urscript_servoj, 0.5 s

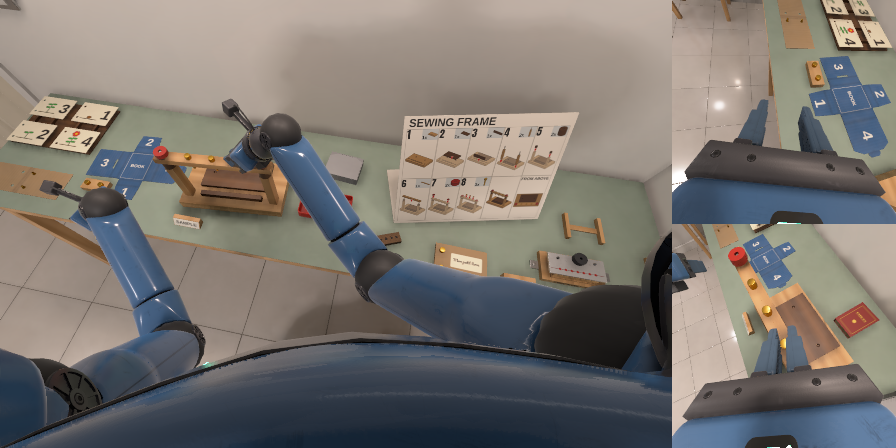R joints -31 28 88 19 -74 157, 603 179 217, 40 60 -69, 83 -56 0, 13. L joints 27 12 94 -25 -63 -148, 553 555 127, 41 64 -65, 84 -54 0, 44. Torso joints 702. Base. Camera 94 -7 808, 45 -5 -89, -12 -99 0
servoj([-0.5421, 0.4931, 1.5358, 0.3250, -1.2837, 2.7356]) # right
rq_move(220) # right
servoj([0.4755, 0.2143, 1.6386, -0.4398, -1.1017, -2.5752]) # left
rq_move(135) # left
set_torso([0.702])
set_base([0.000, 0.000, 0.0000])

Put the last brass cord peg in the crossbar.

servoj([-0.5424, 0.4912, 1.5384, 0.3242, -1.2840, 2.7361]) # right
rq_move(179) # right
set_base([0.000, 0.000, -0.0001])
